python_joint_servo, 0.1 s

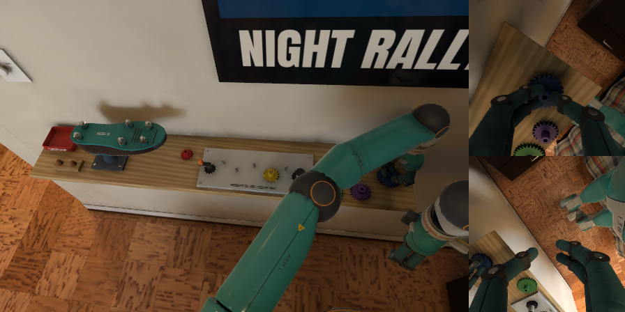R joints 133 77 -78 140 117 -82 -55, 313 -138 976, 1 4 -100, -83 55 2, 27, tips 0 -22 145, 12 22 147, -12 22 147. L joints 130 0 -90 34 -70 86 -95, 529 -183 887, 0 0 -100, -91 -42 1, 7, tips 0 12 144, 12 -12 145, -12 -12 145. Torso joints 390. Camera 124 134 1663, 51 13 -85, 6 -99 -11
right.servo_j([2.317, 1.338, -1.357, 2.449, 2.038, -1.439, -0.954])
right.gripper.move(0.027)
right.move_thumb(0.000, -0.022, 0.145)
right.move_index(0.012, 0.022, 0.147)
right.move_middle(-0.012, 0.022, 0.147)
left.servo_j([2.266, 0.008, -1.570, 0.598, -1.221, 1.502, -1.666])
left.gripper.move(0.007)
left.move_thumb(0.000, 0.012, 0.144)
left.move_index(0.012, -0.012, 0.145)
left.move_middle(-0.012, -0.012, 0.145)
torso.move(0.390)

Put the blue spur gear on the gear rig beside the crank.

right.servo_j([2.317, 1.336, -1.357, 2.448, 2.038, -1.439, -0.953])
right.move_middle(-0.012, 0.021, 0.147)
left.servo_j([2.298, 0.054, -1.554, 0.643, -1.209, 1.529, -1.656])
left.gripper.move(0.000)
left.move_thumb(0.000, 0.001, 0.139)
left.move_index(0.012, -0.004, 0.142)
left.move_middle(-0.012, -0.004, 0.142)
